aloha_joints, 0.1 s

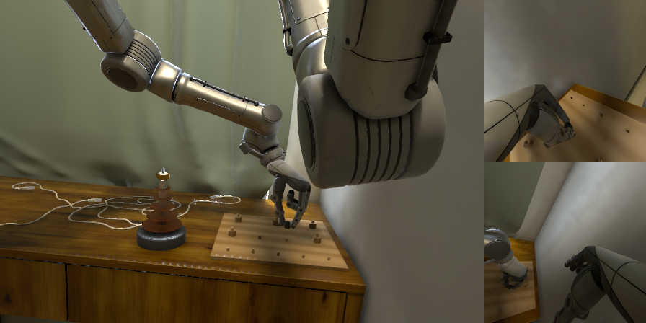R joints 34 -9 -33 113 -15 -115 35, 562 13 370, 0 0 -100, 100 0 0, 104, tips 9 -10 133, 25 112 135, 7 113 135, -11 113 131. L joints 43 36 -62 75 93 -47 -44, 609 131 59, -16 -7 -99, -28 96 -3, 2, tips 16 -38 134, 17 -65 136, 7 -48 71, -11 -45 62. Torso joints 888. Camera 26 -244 323, 72 67 -18, 69 -73 7
[0.756, 0.628, -1.086, 1.307, 1.623, -0.828, -0.773, 0.02, 0.016, -0.038, 0.134, 0.017, -0.065, 0.136, 0.007, -0.048, 0.071, -0.011, -0.045, 0.062, 0.586, -0.163, -0.571, 1.974, -0.259, -2.014, 0.619, 1.00, 0.009, -0.010, 0.133, 0.025, 0.112, 0.135, 0.007, 0.113, 0.135, -0.011, 0.113, 0.131, 0.888]

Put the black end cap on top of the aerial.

[0.753, 0.640, -1.085, 1.327, 1.621, -0.828, -0.764, 0.00, 0.017, -0.045, 0.133, 0.018, -0.058, 0.134, 0.007, -0.048, 0.070, -0.011, -0.045, 0.063, 0.585, -0.163, -0.572, 1.975, -0.259, -2.014, 0.620, 1.00, 0.009, -0.010, 0.133, 0.025, 0.112, 0.135, 0.007, 0.113, 0.135, -0.011, 0.113, 0.131, 0.888]
